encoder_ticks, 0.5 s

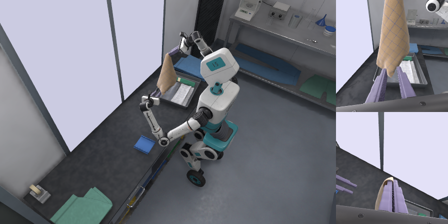R joints 118 6 -46 73 71 -109 38, 503 13 523, 64 31 -71, 44 -90 0, 2. L joints 39 40 8 105 107 -97 -23, 456 207 290, 24 -90 -37, -94 -31 15, 27. Torso joints 253. Base. Camera -290 1231 1639, 33 -53 -78, -81 -58 6
3388,2113,1525,2877,2854,809,2482,2,2490,2507,2143,3243,3263,948,1792,27,253,0,0,2048

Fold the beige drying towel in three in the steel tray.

3388,2113,1525,2877,2854,810,2482,1,2489,2499,2153,3272,3248,952,1716,27,253,0,0,2048
